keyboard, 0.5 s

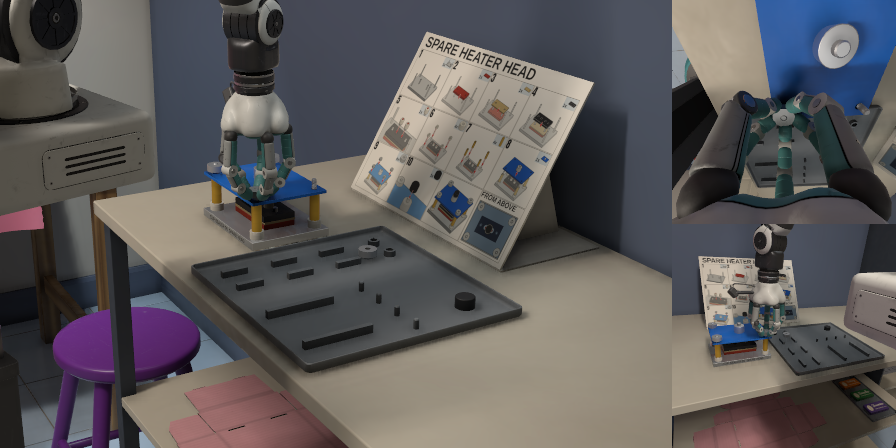R -115 551 1594, 0 100 0, 88 0 -47, 21, tips 0 -19 146, 17 -6 146, 11 15 146, -10 16 146, -18 -4 146. Base. Camera 645, 0 36 93, 100 -1 0

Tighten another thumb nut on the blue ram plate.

> e58 x15
